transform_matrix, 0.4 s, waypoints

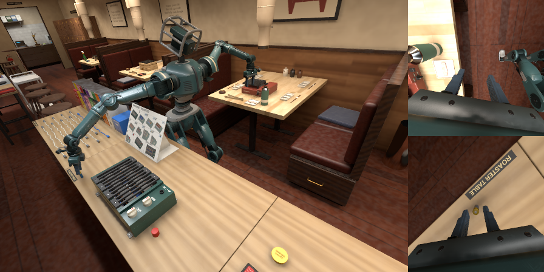R -79 -825 57, -11 -18 -98, -87 49 0, 32. L 223 536 222, -1 1 -100, -26 -97 0, 52. Base. Camera 1150 -902 814, -62 57 -54, 71 69 -9
right matrix: -0.482 -0.869 -0.108 -0.079 -0.850 0.494 -0.181 -0.825 0.211 0.004 -0.978 0.057; gripper: 0.032
left matrix: 0.966 -0.258 -0.006 0.223 -0.258 -0.966 0.005 0.536 -0.007 -0.004 -1.000 0.222; gripper: 0.052
base: 0.000 0.000 0.000

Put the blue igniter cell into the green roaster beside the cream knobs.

right matrix: -0.484 -0.869 -0.100 -0.079 -0.851 0.494 -0.179 -0.825 0.205 -0.002 -0.979 0.057; gripper: 0.008
